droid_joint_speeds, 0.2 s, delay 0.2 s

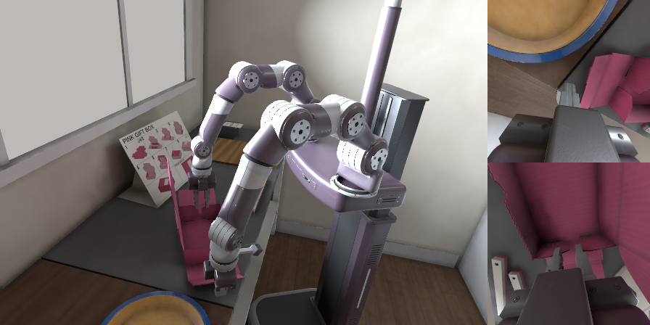R joints -11 38 40 77 4 25 -85, 458 -105 875, -1 3 -100, 100 2 0, 27. L joints 19 47 30 81 21 27 -37, 451 283 856, 0 -17 -98, 2 -98 17, 0. Torso joints 781. Base. Camera 570 876 1529, -23 -87 -44, -97 23 7

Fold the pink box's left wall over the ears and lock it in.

[0.00, 0.00, 0.00, 0.00, 0.00, 0.00, 0.00, 0.70, -0.09, 0.10, 0.09, -0.04, 0.16, -0.16, -0.04, 1.00, 0.000, 0.000, 0.000, 0.00]
